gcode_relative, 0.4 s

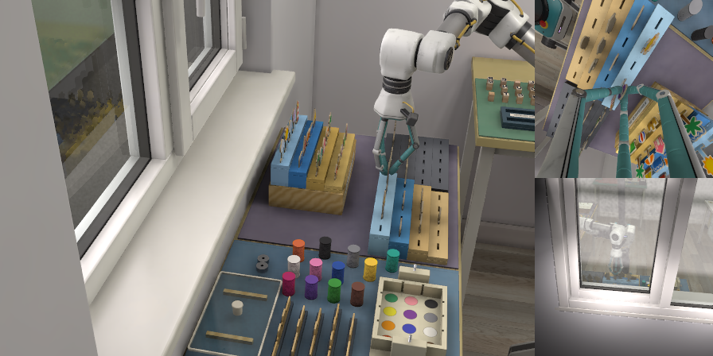R 611 41 98, 0 0 -100, 100 10 0, 0, tips 0 -9 199, 5 3 199, -3 2 200. Base. Camera 453 1395 937, 26 -80 -54, -95 -31 0

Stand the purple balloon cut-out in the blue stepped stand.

G91 G1 X0.5 Y-0.6 Z-11.6 A0.0 B-0.9 C0.0 S10.2
